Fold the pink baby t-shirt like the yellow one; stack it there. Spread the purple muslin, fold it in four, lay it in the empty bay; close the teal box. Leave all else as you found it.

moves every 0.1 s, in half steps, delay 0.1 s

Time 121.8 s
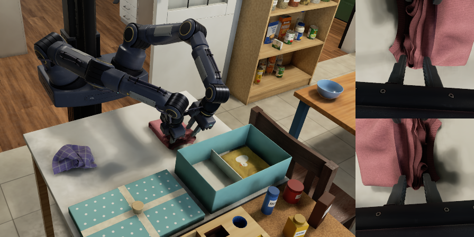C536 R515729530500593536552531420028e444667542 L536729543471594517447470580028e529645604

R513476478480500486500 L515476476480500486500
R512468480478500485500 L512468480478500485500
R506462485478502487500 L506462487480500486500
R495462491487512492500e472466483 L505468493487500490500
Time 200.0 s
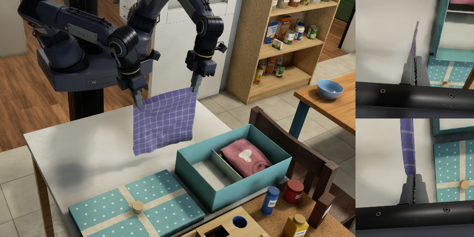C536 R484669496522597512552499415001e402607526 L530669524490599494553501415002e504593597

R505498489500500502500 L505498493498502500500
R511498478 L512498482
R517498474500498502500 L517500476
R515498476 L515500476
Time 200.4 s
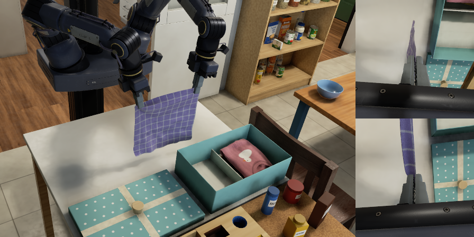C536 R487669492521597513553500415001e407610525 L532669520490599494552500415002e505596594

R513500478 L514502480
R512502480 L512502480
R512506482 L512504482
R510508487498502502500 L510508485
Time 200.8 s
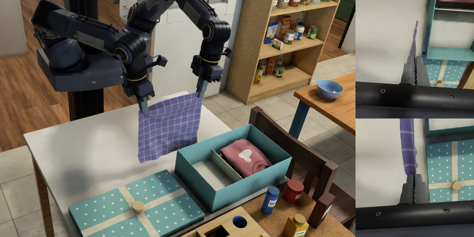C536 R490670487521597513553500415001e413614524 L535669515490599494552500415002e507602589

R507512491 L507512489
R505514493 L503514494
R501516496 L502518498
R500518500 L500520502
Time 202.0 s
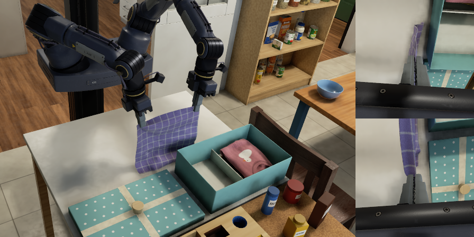C536 R487687492520598507553495415001e406615522 L532687520493599489552495415002e506598592

R477542539491500495500 L477542537491500495500
R475544540491500495500 L477544539491500495500
R473544542489500495500 L475546544491500493500
R473544542489500495500 L473544544491500493500
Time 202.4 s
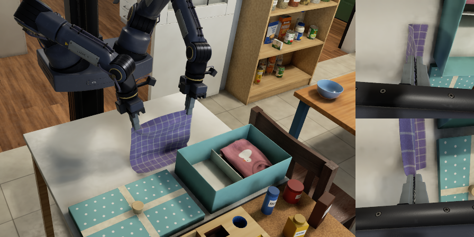C536 R482697500524597500552487416001e399610523 L527697528496598483552487415002e504593597

R472546546489500495500 L472544546491500493500
R472546546491500495500 L474544546489500495500
R472544546492500497500 L474544546489500495500
R471542544490500497500e505486509 L474544546491500495500
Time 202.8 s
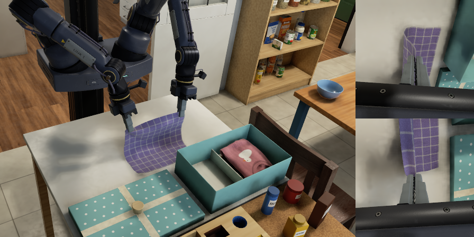C536 R476708510527596493552480417001e397606526 L521708538500597476551479417002e503590600

R473542544489500495500 L474542546491500493500
R473540542489502495500 L473540544491500493500
R473538542489502495500 L473540542491500495500
R475536542492500497500 L475538542491500495500
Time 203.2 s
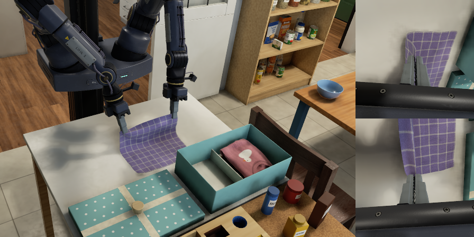C536 R470717519530594485550471419001e402601530 L515717547505595469550471418002e503591599

R475534540492500497500e538494515 L477534539491500495500
R475534538492500497500e508520485 L479532537491500495500
R477532537492500497500e485540464 L478530535493500495500
R478528533491502495500 L478528533493498495500
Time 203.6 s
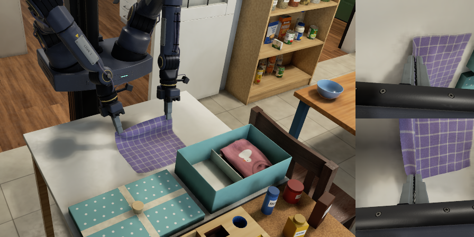C536 R465724527532593480550465421001e405604528 L510724555508593463549464420002e504594596

R480524531491502495500 L480524533491498495500
R482522531491500495500 L480522533491500495500
R483520528491500495500 L482520531493500495500
R483518526492500497500 L483518528493500495500
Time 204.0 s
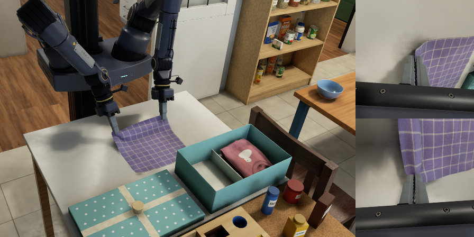C536 R461730534536590474548459423001e402615521 L506730562512590458548458423002e505599591

R485514526492500497500 L485514526493500495500e499526476
R485512524492500497500 L487512524493500495500e497526476
R485510522494502497500 L487512522494500497500e497526478
R487508522494502497500 L487510522494500497500e497526478
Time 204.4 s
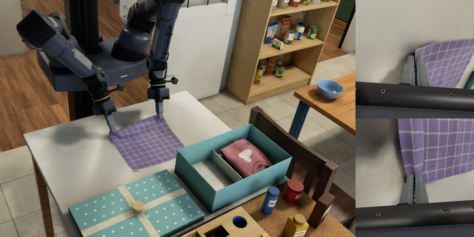C536 R458733539537587469547453425001e403623517 L503733567514588454546453425002e505604586

R488506520494500497500 L488506520494500497500e497522480
R488506518494500499500 L488504518496500497500
R490504515496500499500 L490504515496500497500
R492502515496500499500 L492502515496500497500
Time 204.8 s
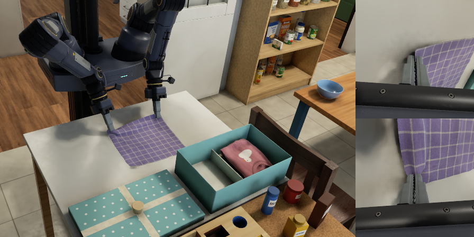C536 R456734542539585466546450427001e404629516 L501734570516585451545449427002e504609582

R495500509496500499500 L495500511
hold
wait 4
L502500502
hold
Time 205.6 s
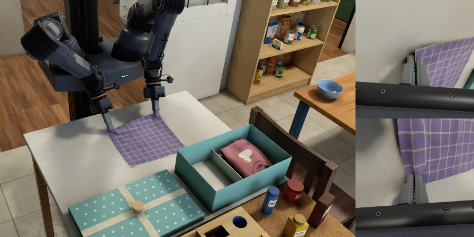C536 R455734543540585464545448427001e405630515 L500734571517585450545448427002e504610581

hold
hold
R500500502500500500510 L498498502498500500510
R500498502500500498518 L498498502498500500518
R499494504 L499496504
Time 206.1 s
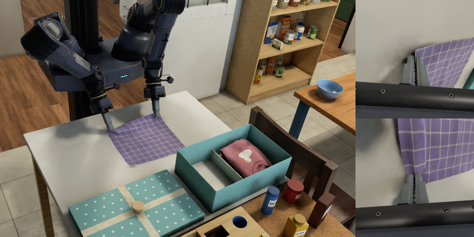C536 R455734543540585464545448427001e405630515 L500734571517584449545447428002e504610581

R495490507500502500524 L497492508500500500519
R493488511502502502500 L494486513502500502500
R492484515504500503500 L490482515506500503500
R488478520509500507500 L488480518511500507500
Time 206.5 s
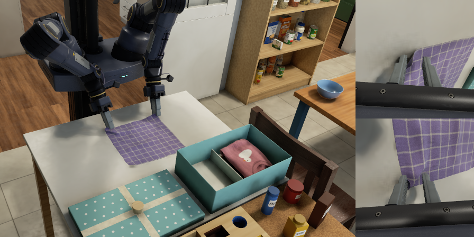C536 R454732545539585465545449426025e405628516 L499732573516585450545449427026e504607584

R487474522515500510500 L487476522515500508500
R488468518518500512500 L490468519518500512500
R490464513520500512500 L492462513520500512500
R493472509515508508500 L499466506515508506500
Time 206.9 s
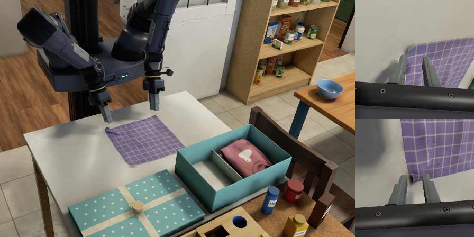C536 R452726549532591475548461421025e401613522 L497726577510592461549461422026e502594595

R496484501508516503503 L506472497508516501500
R496492497506522501500 L511476493506520497500
R494494497506522501500 L513476488505522495503
R492492497506522501500 L514474480504522498500
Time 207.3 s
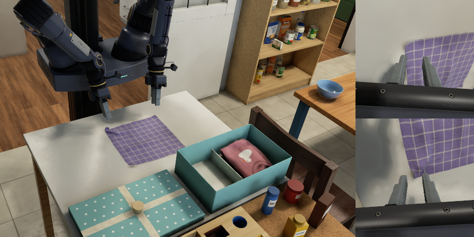C536 R451723549527594478539469413025e399608524 L498720576505594467539467414026e501587604

R494492497506524501500 L513476476504522498500
R494492497506524501500 L514478470505524495500
R493494495506524499500 L513480462505524495500
R493494495506524499500 L512482456506524497500
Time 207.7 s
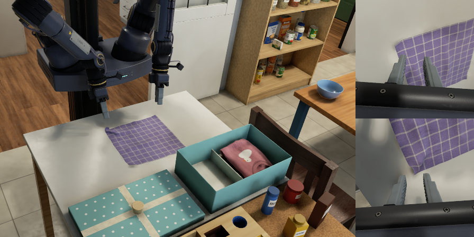C536 R449721548523595479523474406028e398607525 L502715570502595470522470407029e500584608

R495496495506526501500 L512482450506524497500
R496496497506526501503 L509486446506524497500
R496496497506526501500 L506488441505526495503
R495498495506526501500 L502490435505526495500
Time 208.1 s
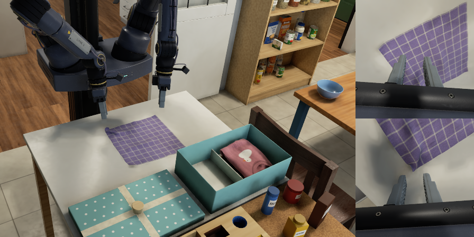C536 R448721546518596479504478402028e397606526 L504712558499597474503474403029e501585606

R497500494508526501504 L497492434504526498500
R497500494508528501500 L493496430506526497500
R497500494506528501500 L491500429505526495504e505530461
R497502494506526501500 L485502427503526496500
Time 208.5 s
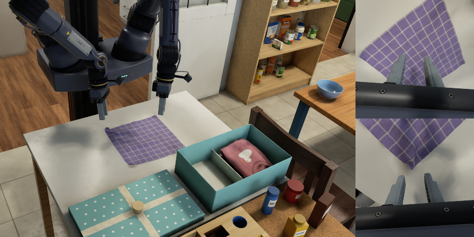C536 R448721545513597482484484403032e396606526 L503711543497598479483479404033e502590599

R498502496506526501500 L481504428506526497500
R498504496506526501500 L475506431506526497500
R499506496508526501503 L473508433503526496500
R500506498508528501500 L467510434503526496500
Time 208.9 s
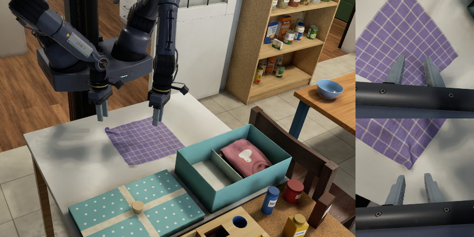C536 R447722543509598485465489407032e396607525 L499712527496599484464483408033e500599589

R500506498506528501500 L466514438505526495503
R500506500506526501500 L465516444506526497500
R502508500506526501500 L463516446506526497500
R502508498506526501500 L464518454503524496500
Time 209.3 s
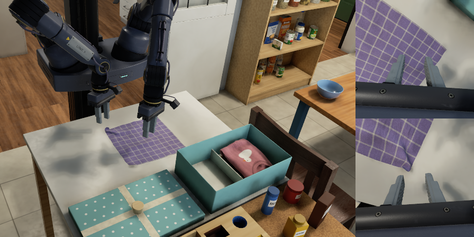C536 R448723543505599489446493416035e397609524 L491716513496599489446489417033e496609579

R500508500508526501500 L464520458503524496500
R500508502506524501503 L467520464504524498500
R502508502506524501500 L470520470506524497500
R504508501506524501500 L473522475505524495500
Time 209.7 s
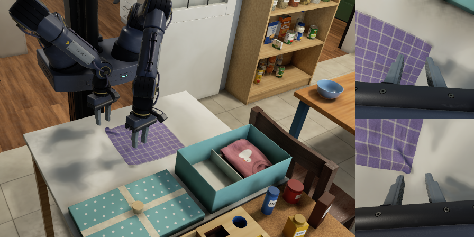C536 R448725542503600493431497428035e397611523 L484720504497600494431493428036e491620572

R502508502506522499500 L475522481503522496503
R501508506506522499500 L480520486504522498500
R503508506506522501500 L484520488504522498504
R505508505504522501500 L489520493504520498500
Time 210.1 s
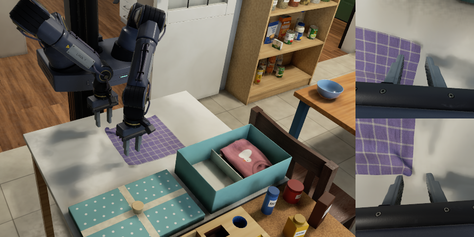C536 R448727543502600498419500441038e398613522 L479725499499600498419498441039e487629568

R502506504504520501500 L492520497504518498500
L494510499502512498500
R500500502502504500500
L501498504
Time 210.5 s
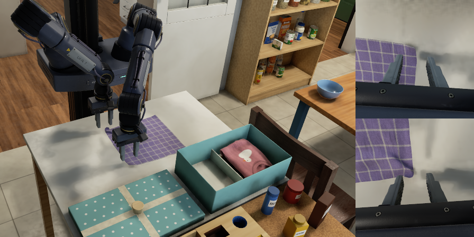C536 R449729543501600501413501450038e398614521 L477729498501600501413501450040e485633567

hold
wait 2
R501498504
hold
hold
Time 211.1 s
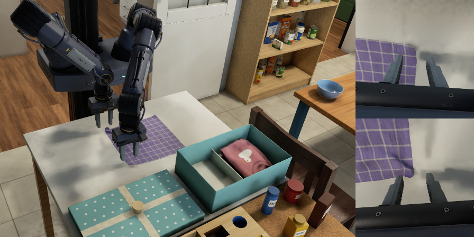C536 R449729543501600501413501451038e398614521 L477729498501600501413501450040e485632567

hold
R506506497498498500500 L500506502
R511514491498496500500 L502514502500498500500
R513520488 L504522501500496500500
R511524491500496500500 L502524502500496500500
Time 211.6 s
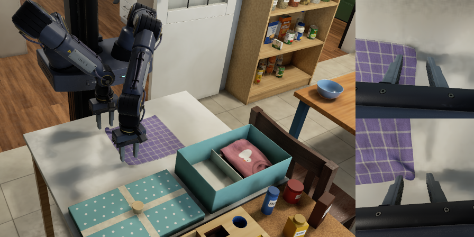C536 R450731541501600500414501449038e400616520 L478731498501600501414501449040e485635566

R508526497e511528489 L500522502500496500500
R504522499498496500500e507524489 L500518502
R502512500e505514493 L502510502
Re502504498
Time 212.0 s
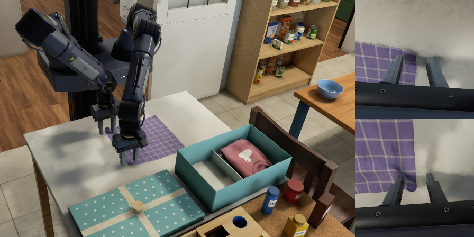C536 R452736540500600500415500447038e402621518 L478736498501600501415501447040e485638565

L501498504
hold
hold
hold
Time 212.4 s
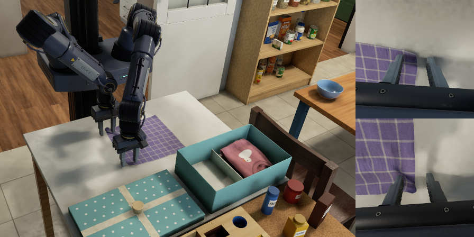C536 R452736540500600500415500447038e402621518 L478736498501600501415501448040e485638565

R498502502 L500502502
R498504502 L500504502
R501504504 L500506502
R500504502 L500504502
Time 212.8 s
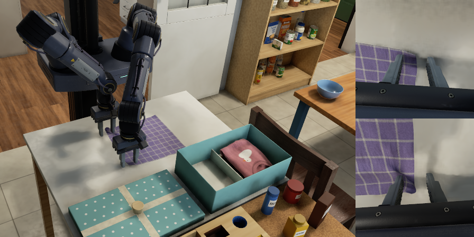C536 R452737540500600500415500447038e403621518 L478737498501600501415501448040e485639565

R500504502 L500504502
R500504502 L500506502
R500504502500500500500
R500504502500500500495 L501506504500500502493
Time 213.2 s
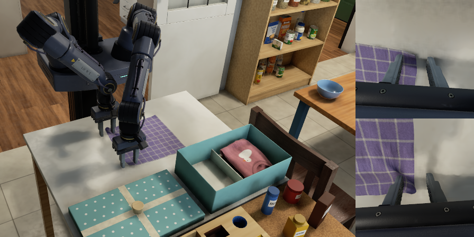C536 R452737540501600500415501447038e403621518 L478737498501600501415501447040e484639565

L502506504
R502504504500500500488 L502506504500500500486
R504502503 L505504505
R505502505500500502482 L503504508498500502494
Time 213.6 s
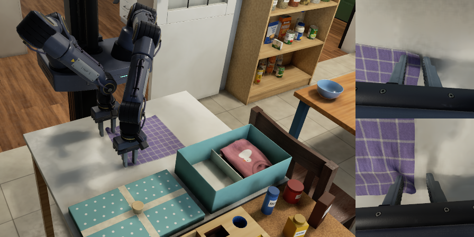C536 R452737540502600500415502447026e403622518 L478737498501600501415502447026e485639565

R504502503 L505504507
R505504505500500500493 L505504507500500502493
R505504505500500500500 L505506507
R503502506500500502495 L505506507500500500495
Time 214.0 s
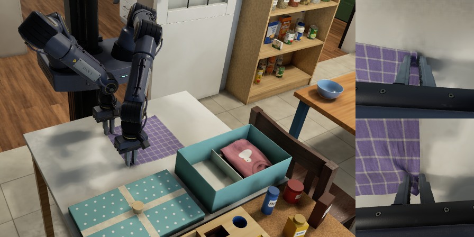C536 R453737541501600500415501447013e404622518 L479737499500600500415500447013e486638566

R505502505 L507506509
R505504505500502500495 L507504509500500500495
R507504507 L507506509
R505504507500500500500 L507506507
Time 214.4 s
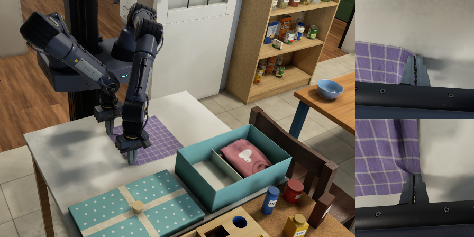C536 R454737542501600500415501447002e405622518 L480737500500600500415500447002e487636566

R505504505 L507504507
R503504506
L505506505
hold
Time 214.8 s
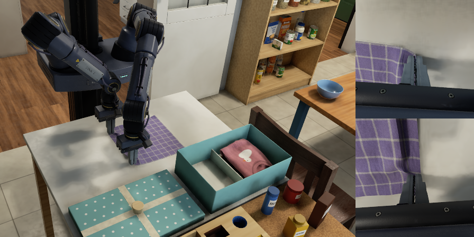C536 R455737542501600500415501447002e406622518 L481737500500600500415500447002e487636566

R501502504
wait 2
R501494504500500502500 L505496505
R501484506501500504500 L505486505
R503476506499500504500 L504474503498500502500
R503472506499502504500 L503468506499500504500
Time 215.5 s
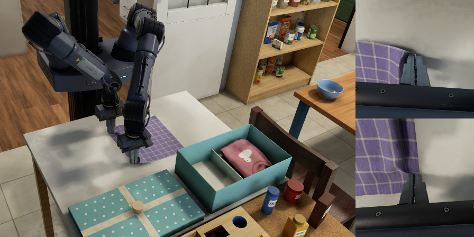C536 R455735542499600500415499447002e406620519 L481736501500600500415500447002e488634567

R507470505497502504500 L507466507497500504500
R509470507497500504500 L511468509497500506500
R513468510497500506500 L515466510497500506500
R518468512495500507500 L518464512497500506500
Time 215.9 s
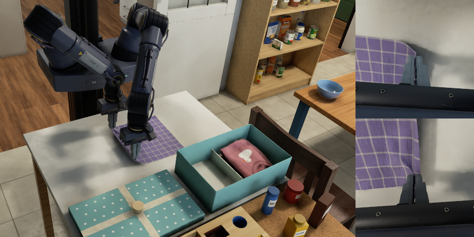C536 R457729543496600498415495448002e408615522 L483728502496600498415495447002e493627570

R520468514495500507500 L520464514495500507500
R524468515495500509500 L526466517495500509500
R529470518495500509500 L531468520495500509500
R531472522493500511500e542500515 L535468522493500509500
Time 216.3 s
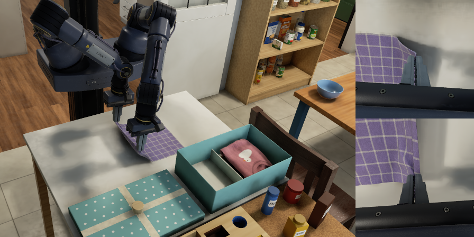C536 R462722546490599494415488448002e414612526 L488721505490599495416489447002e500620575

R533476522493500511500 L535472524493500511500
R537478523493500511500 L540476525493500511500
R538484525493500511500 L542482527493500511500
R540488527493500511500 L546486528493500511500
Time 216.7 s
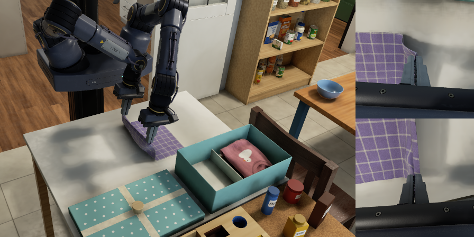C536 R469717551482598490417479449002e425613530 L497716509483598490417480448002e511614582

R542492527491500511500 L548490530493500511500
R542496527491500511500 L546496528491500511500
R542500527491500511500e560526531 L544500529492500513500
R542506527491500511500 L546506528494500513500
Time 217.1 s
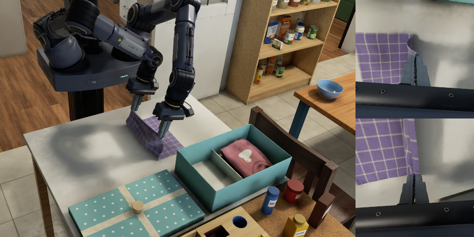C536 R479715556473595484419469450002e439616537 L507714516474595484419470450002e522613590

R540510525491500511500 L542512527492500513500
R535514524492500513500 L540516525492500513500
R533518522494500513500 L537518523491500511500
R529522520493500511500 L533522520491500511500
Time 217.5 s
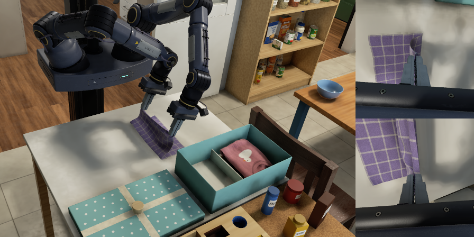C536 R488718562464591478423458452002e451623546 L517717521465591479423459452002e533618598

R525524519491500511500 L527526519494500513500
R522524515491500511500 L524528517494500513500
R520526514493500511500 L522528513493500511500
R515526510493500511500 L517528510493500509500
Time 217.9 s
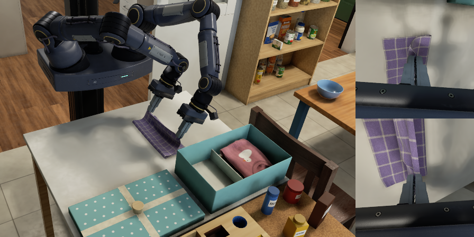C536 R494724565456586473427449455002e461632555 L523723525456586474427449454001e541626603

R511528509493500509500 L511528509493500509500
R507526507493500509500e523544525 L509530507493500511500
R505524505495498509500 L507526505493500509500
R502524504495500509500 L504526503493498509500
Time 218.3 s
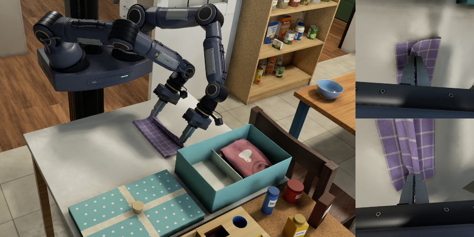C536 R497730567450581469431441458002e466640561 L526730527450581470431442457001e546635606

R500520502495500507500 L500522502493498507500
R498516502495500507500 L500518502495500507500
R498510500 L498508500
R498502500 L498502500
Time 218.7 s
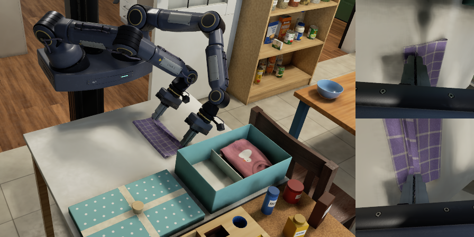C536 R497734567445577466435436460002e468646565 L527735527445577467435436460001e548641607

hold
hold
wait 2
R496500501 L496498499
hold
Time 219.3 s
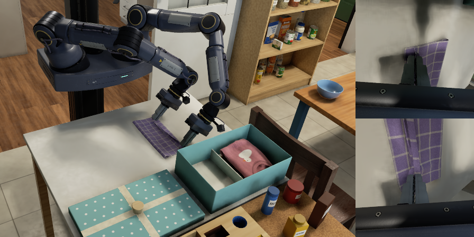C536 R497734567445577466435436460002e468645565 L527735527445577467435436460001e548641607

hold
R496498501
hold
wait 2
R496488501503500496500 L496486499501500496500
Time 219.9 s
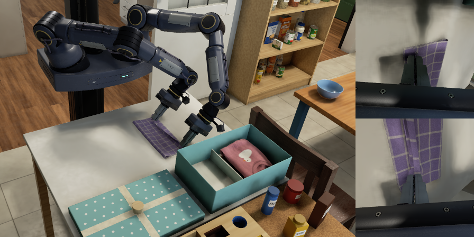C536 R497734567445577466435436460002e468645564 L527735527445577467435436460001e548641607

R494478499505498491500 L494476497505498491500
R492472497507500489500 L491468495507498489500
R492470497507502489500 L492466497507500489500
R489466495509500489500 L489462493507500489500
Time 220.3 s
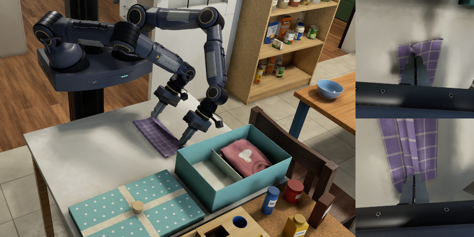C536 R496729567451582470430443457002e464637559 L526729526451582470430443457001e545632605

R485466494509500489500 L485464492507500489500
R483464492507500489500e469464464 L483462490506500487500
R481468492507500491500 L481464490506500487500
R478470489507502491500 L476466487507500489500
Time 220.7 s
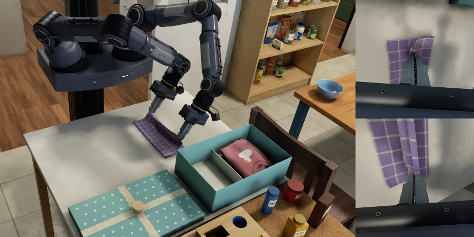C536 R493722565459587474426451454002e458629551 L522721524459587474426451454001e538622601

R476472487507502489500 L474470485507500489500
R472474485507500489500 L472472483507500489500
R470476486509500489500 L468476484507500489500
R470482486509500489500 L468480484507500489500
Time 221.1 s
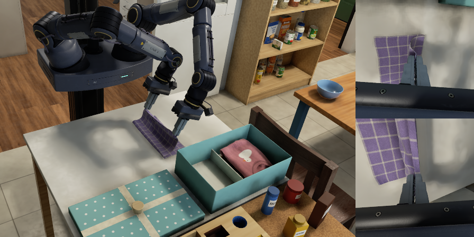C536 R488716561466592479422460451002e448621544 L516716521466592479422460452001e531616597

R470488484507500489500 L467484482506500487500
R469492482507500489500 L467488482506500487500
R470494484507500489500e453486466 L467494482507500489500
R470498484509500489500 L467498482507500489500
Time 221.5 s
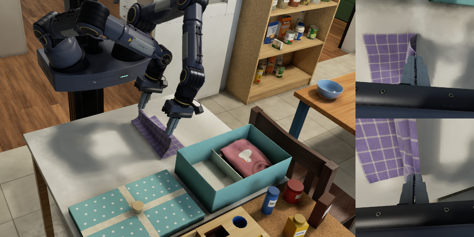C536 R481715558474595484419469450002e438616537 L510713517474595484419469450001e522612591

R472502485509500489500 L470500484507500489500
R472506485507500489500 L472504485508500487500
R476506487507500489500 L474506487506500487500
R480506488507502489500 L476508489507500489500
